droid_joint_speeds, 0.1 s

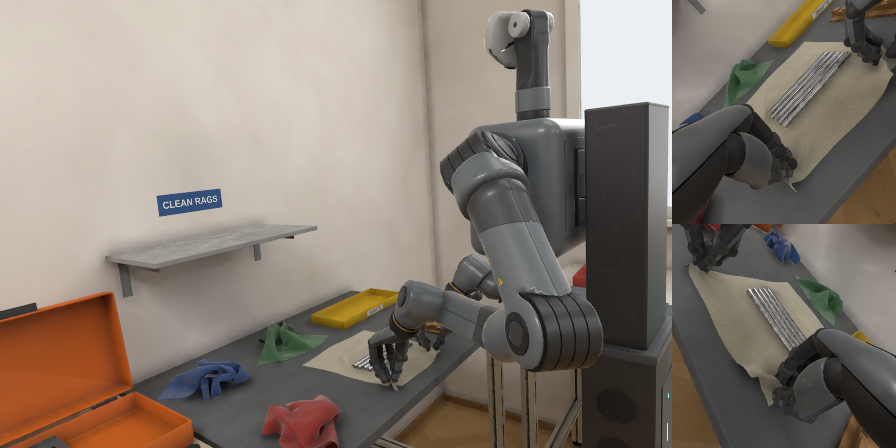R joints 10 52 -76 126 -14 -52 61, 334 -43 15, 3 2 -100, 83 55 4, 4, tips 18 40 121, 25 59 123, 6 63 124, -14 61 121. L joints -39 36 -36 135 -18 -51 37, 303 169 30, 0 0 -100, -99 16 0, 0, tips 14 -43 123, 23 -47 124, 6 -51 125, -13 -47 121. Torso joints 729. Base. Camera -297 927 502, 69 -71 -13, -72 -69 -8

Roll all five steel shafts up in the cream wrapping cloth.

[0.00, 0.00, 0.00, -0.01, 0.01, 0.00, 0.00, 0.99, -0.008, -0.014, 0.007, 0.000, 0.000, 0.000, 0.000, 0.000, 0.000, 0.002, -0.013, 0.000, 0.01, 0.00, 0.00, 0.00, 0.01, 0.00, 0.00, 1.00, 0.000, 0.000, 0.000, 0.000, 0.000, 0.000, 0.000, 0.000, 0.000, 0.000, 0.000, 0.000, 0.000, 0.000, 0.000, 0.00]
